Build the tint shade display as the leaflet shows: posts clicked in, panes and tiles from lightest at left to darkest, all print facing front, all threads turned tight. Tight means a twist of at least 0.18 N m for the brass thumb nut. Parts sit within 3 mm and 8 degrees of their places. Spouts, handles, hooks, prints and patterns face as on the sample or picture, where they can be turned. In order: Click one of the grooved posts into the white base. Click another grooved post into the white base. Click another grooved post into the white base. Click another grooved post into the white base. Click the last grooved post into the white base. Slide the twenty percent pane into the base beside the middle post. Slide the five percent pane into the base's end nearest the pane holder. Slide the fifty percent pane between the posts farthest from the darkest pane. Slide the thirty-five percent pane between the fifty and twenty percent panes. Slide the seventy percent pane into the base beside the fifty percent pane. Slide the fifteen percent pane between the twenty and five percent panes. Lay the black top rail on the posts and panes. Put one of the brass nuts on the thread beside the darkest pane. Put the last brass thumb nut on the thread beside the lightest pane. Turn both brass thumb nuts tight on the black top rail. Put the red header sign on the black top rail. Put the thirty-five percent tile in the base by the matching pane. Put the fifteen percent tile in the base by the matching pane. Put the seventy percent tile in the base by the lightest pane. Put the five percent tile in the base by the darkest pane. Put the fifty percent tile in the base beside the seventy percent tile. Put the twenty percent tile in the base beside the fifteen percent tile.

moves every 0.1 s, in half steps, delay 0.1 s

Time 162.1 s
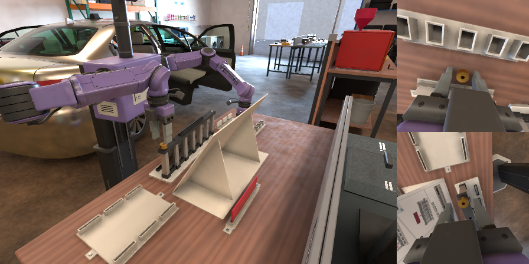C526 R466587416500600500419500559048e394537373 L560630529501600500444500417046e511541588

hold
hold
L500498500500500500474
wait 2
L500488500
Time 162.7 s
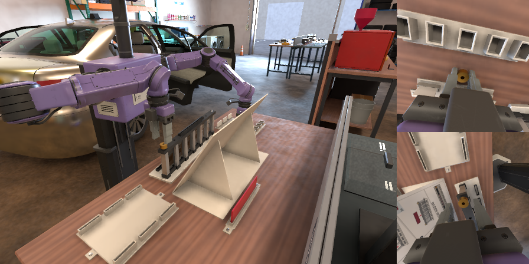C526 R466587416500600500419500559048e394537373 L560630528501600500444500417026e511541588

L500476500
L500460500e493490513
L500446502
L496432499
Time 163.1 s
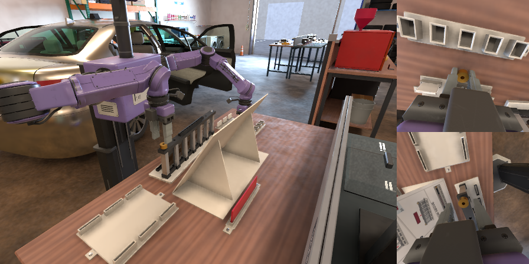C526 R466587416500600500419500559048e394537373 L560626528501600500444500417026e510540589

L493422496500496500500
L483422494500484502500
L477428491500470500500
L470434487500460502500e488468510
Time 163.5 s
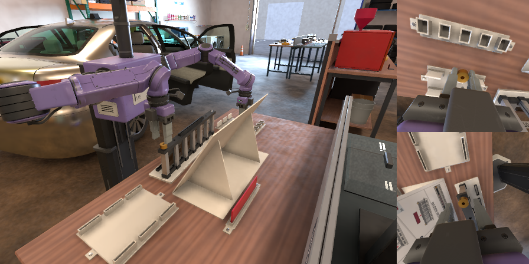C526 R466587416500600500419500559048e394537373 L558614528501600499448500415026e508535591

L466438487500456500500e489468506
L464442486500456502500e486468507
L462444486500456500500e487466505
L462448486500456500500e487468503
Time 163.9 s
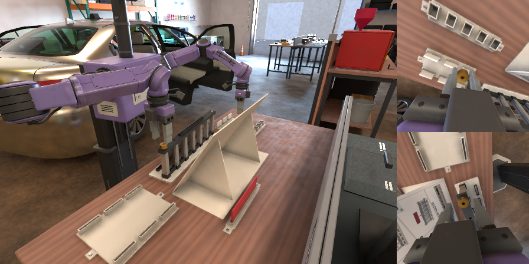C526 R466587416500600500419500559048e394537373 L553604526501600499470500404026e506529593

L461452483500456500500e487468501
L457458482500456502500e488470499
L453462480500456502500
L448468476500456502500
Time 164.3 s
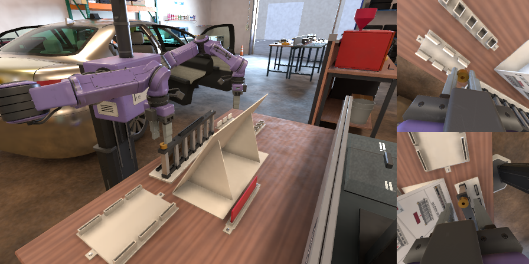C526 R466587416500600500419500559048e394537373 L545595522501600499499499400026e503523593

L440474475500458500500
L433482471500456500500
L429488470500456500500e490472490
L431492471500458500500
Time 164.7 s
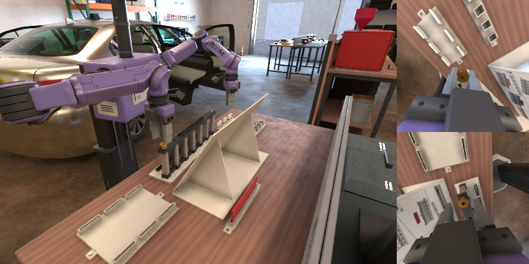C526 R466587416500600500419500559048e394537373 L536592518501600500520499402026e501518593

L434494473500460502500
L440494477500460502500
L442492477500458502500
L442492475500456500500
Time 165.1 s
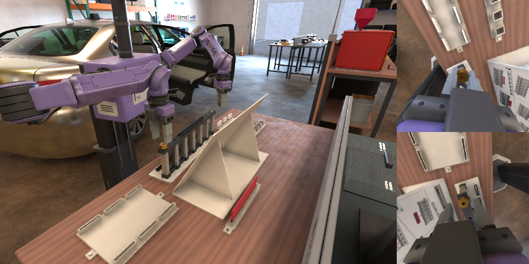C526 R466587416500600500419500559048e394537373 L526591514501600500543500410026e499513591

L442494473500456500500e489468477
L450494477500464500500
L461496483500472500500
L475496491
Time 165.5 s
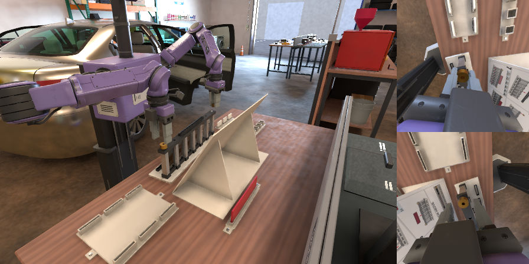C526 R466587416500600500419500559048e394537373 L516590509501600500564500423026e497507586

hold
hold
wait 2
R500508500 L499504496
R500516502 L496510491500500498500
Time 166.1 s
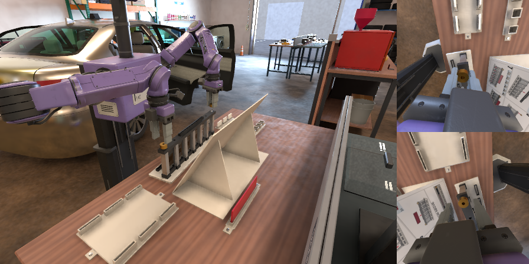C526 R466587416500600500419500559048e394537373 L514590509501600500566500425026e497506586

R501530504 L496512491
R503538505 L497512493
R505538505 L500512498
R503530505 L500512500
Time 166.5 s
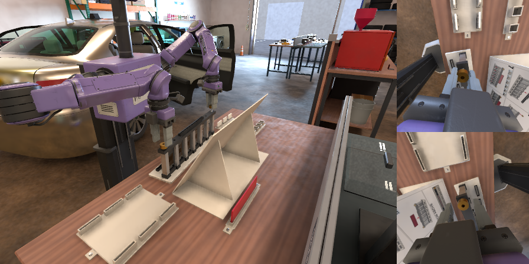C526 R466591417500600500419500559048e394538373 L514591507501600500566499425026e497506584

R502518502 L500514502
R500508502500500500460 L500514502
R500502500500500500460 L500514500
R500500500500500500460 L500514500500500502500
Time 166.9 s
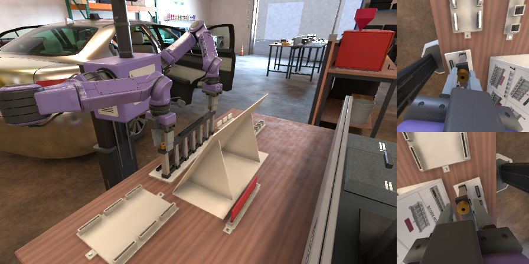C526 R466595417500600500419500559030e395539373 L514594508502600500566499425026e498506583

R500500500500500500490
R500500500500500500490
R500500500500500500490
hold
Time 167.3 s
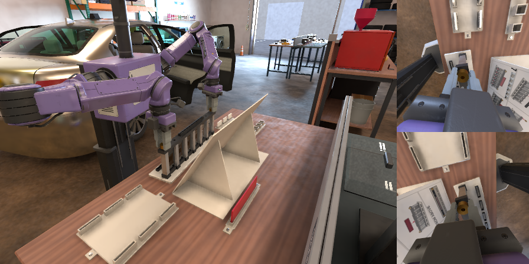C526 R466595417500600500419500559025e395539373 L514595508501600500566500425026e498507583

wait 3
R500500500500542500500 L498504500500544502500e514524511
R500500500500586500500 L498504500500588502500
R500500500500620500500 L498504500500624502500e526552524
R500500500500632500500 L498504500500634502500
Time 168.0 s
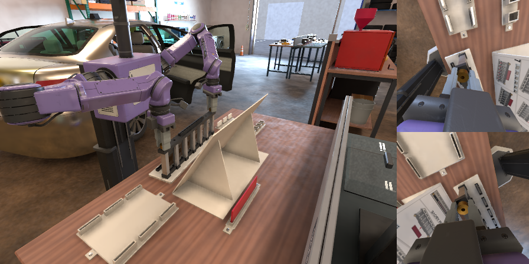C526 R466595417500600500445500584025e395538373 L514595507501600500535500406026e501511585

R500500500500634500500 L498504500502638500500e522552519
R502500500500634500500 L498504500502638500500
R502500500500634500500e500498500 L498504502502638500500e519550514
R500500498500634500500 L498504502502638500500
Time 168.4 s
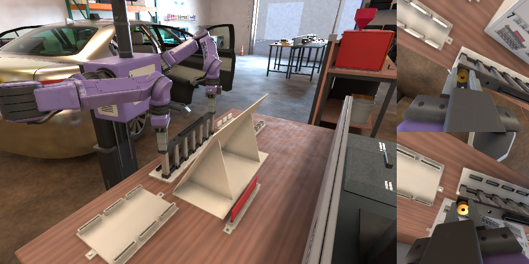C526 R466595417500600500509500600025e395537373 L514595507501600500468500405026e503517588

R500500500500636498500 L498504502502638500500
R500500498500636500500 L498504502502638500500e513538507
R500500498500636500500 L498504502502638500500
R500500498500634500500 L500504502502638498500e513544507
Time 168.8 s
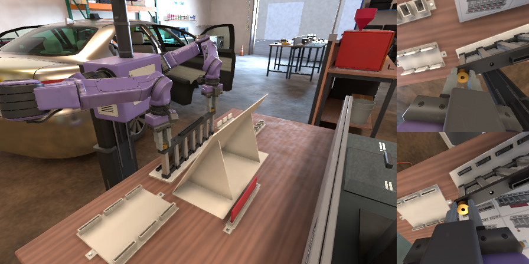C526 R466595417500600500582500558024e395535373 L514595507500600499407500463026e506525590

R500500498500634498500 L500504502502640498500
R500500498500634498500 L500502502502640498500
R500500498500634498500 L500502502502640498500e508532502
R500498498500634498500 L500502502502640498500
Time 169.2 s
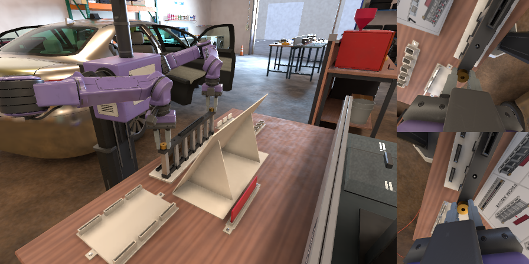C526 R466595417500600500600500495024e395534374 L514595507500600499405500531026e507530591

R500498498500636498500 L500502502502640498500e508536500
R500498500500636498500 L500502502502638498500
R500498500500636498500e498492502 L500502502500638498500e506538501
R500498500500634498500 L500502502500638498500
